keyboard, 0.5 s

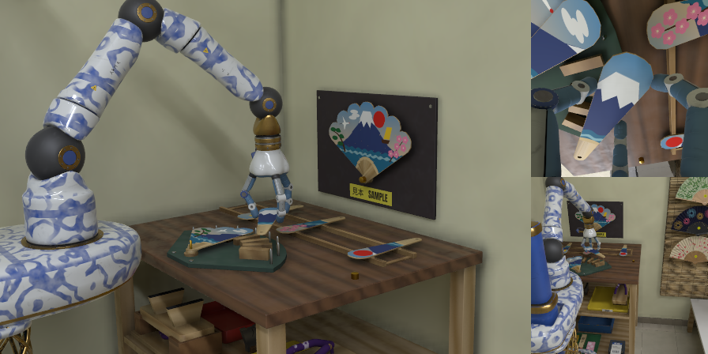R 3 391 1586, 2 100 1, 98 -2 -17, 71, tips 0 -37 147, 40 25 146, -39 25 147. Base. Camera 473, -1 19 98, 100 3 0

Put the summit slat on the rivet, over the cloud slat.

> a25 f10 s11 i2 e43 x15
